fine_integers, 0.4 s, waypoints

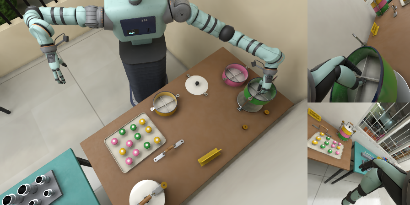R 367 -388 334, 0 0 -100, 100 0 0, 81, tips 13 -10 103, 18 89 104, 3 90 105. L 492 636 122, 9 -1 -100, -98 18 -9, 0, tips 14 -30 104, 15 -47 105, 5 -38 53. Base. Camera 905 40 1020, -43 -1 -90, 10 99 -6
36667,-38821,33383,22192,22221,2,8060,1260,-1034,10330,1784,8898,10428,339,8962,10528,49195,63610,12189,-19695,23631,-1064,0,1373,-3031,10364,1464,-4668,10537,540,-3782,5302,0,0,0

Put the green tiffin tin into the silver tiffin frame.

36646,-38836,33390,22203,22231,26,8060,1258,-1031,10331,1785,8896,10429,337,8960,10529,49165,63089,2785,-19706,23607,-1038,22,1512,-3963,10042,1520,-3727,10132,537,-3732,5344,-4,16,-2
